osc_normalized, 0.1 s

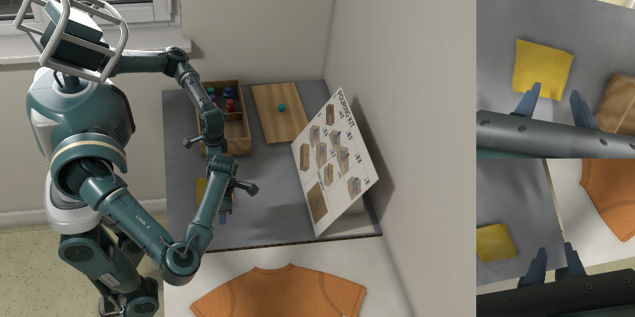R 377 -201 154, -3 1 -100, -13 -99 -1, 30. L 396 49 95, -1 0 -100, 12 99 0, 50. Base. Camera 206 -1177 1421, 15 68 -72, 98 -21 1

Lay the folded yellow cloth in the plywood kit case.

[-0.025, -0.075, 0.021, -0.003, -0.010, 0.000, 0.46, 0.003, 0.000, -0.003, 0.000, 0.000, 0.000, 0.10, 0.000, 0.000, 0.000]
